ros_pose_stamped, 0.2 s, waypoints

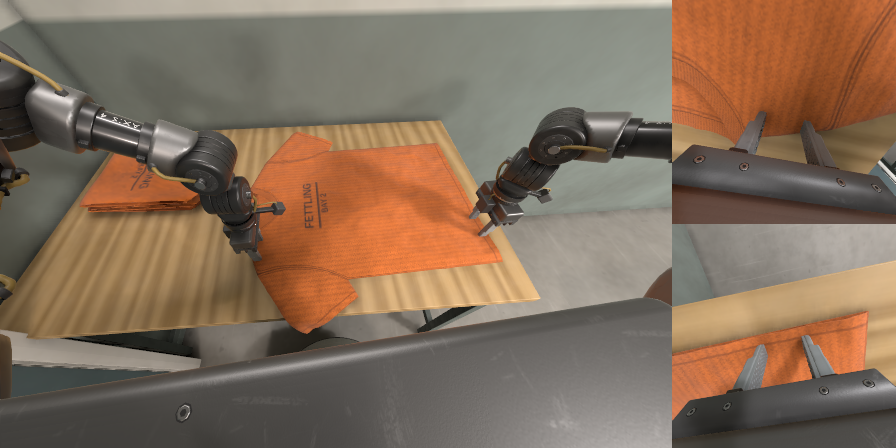R 427 -465 20, 0 0 -100, -100 3 0, 49. L 439 156 21, 0 0 -100, -100 2 0, 49. Base. Head -8 56. Camera 121 -10 566, 55 -8 -83, -14 -99 0
right_pose: {position: {x: 0.4271, y: -0.4646, z: 0.0201}, orientation: {x: 0.698, y: -0.716, z: 0.003, w: 0.000}}
right_gripper: {position: 0.0491}
left_pose: {position: {x: 0.4390, y: 0.1563, z: 0.0206}, orientation: {x: 0.699, y: -0.715, z: -0.002, w: 0.000}}
left_gripper: {position: 0.0491}
base: {forward: 0.0000, left: 0.0000, turn_left: 0.000}
head: {pan: -0.141, tilt: 0.979}

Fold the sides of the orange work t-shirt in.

right_pose: {position: {x: 0.4272, y: -0.4647, z: 0.0179}, orientation: {x: 0.698, y: -0.716, z: 0.003, w: 0.000}}
left_pose: {position: {x: 0.4392, y: 0.1562, z: 0.0175}, orientation: {x: 0.699, y: -0.715, z: -0.002, w: 0.000}}
base: {forward: 0.0001, left: 0.0000, turn_left: 0.001}
head: {pan: -0.139, tilt: 0.979}
